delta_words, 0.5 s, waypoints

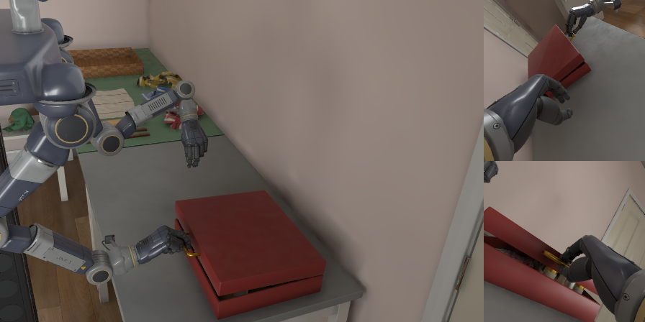R -111 848 1085, 81 48 34, 44 -88 19, 0, tips 15 41 123, 23 52 126, 7 51 125, -10 43 56, -22 42 51. L -132 785 1458, 0 100 0, -40 0 92, 18, tips 15 -30 124, 23 -63 125, 6 -64 125, -10 -40 66, -21 -39 60. Base. Camera 952, 3 47 88, 100 -5 0

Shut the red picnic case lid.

R left 4 down 22 near 3 tipaway 1 tipright 2t499516494i498488494m499495498r500500500l501499501 L right 0 tipaway 0 close 1t500500500i500500500m500500500l500500500 B500500500
